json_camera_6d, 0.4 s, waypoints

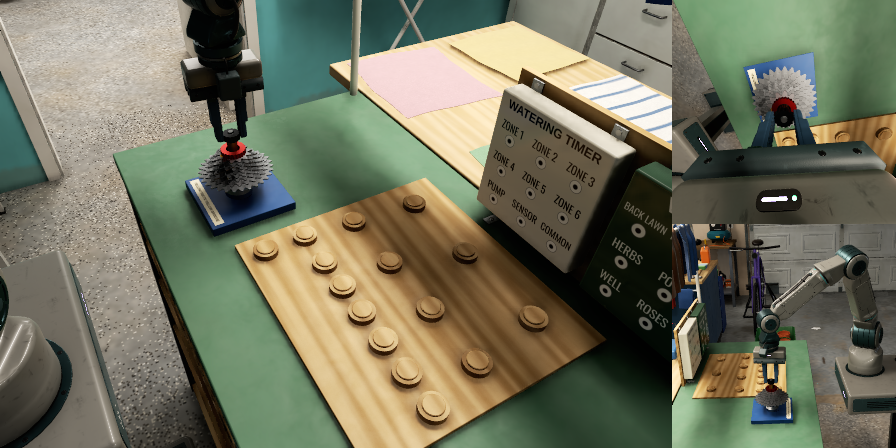R -170 -151 844, -2 74 67, 92 -25 30, 27. Base. Camera 1461, 1 -74 -67
{"arm": {"position": [-0.170, -0.151, 0.844], "rotation": [-0.397, -0.621, 0.676, 0.918, -0.254, 0.305], "gripper": 0.027}, "base": [0.000, 0.000, 0.000]}

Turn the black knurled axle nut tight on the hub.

{"arm": {"position": [-0.169, -0.150, 0.845], "rotation": [0.484, -0.580, 0.655, 0.875, 0.330, -0.354], "gripper": 0.000}, "base": [0.000, 0.000, 0.000]}
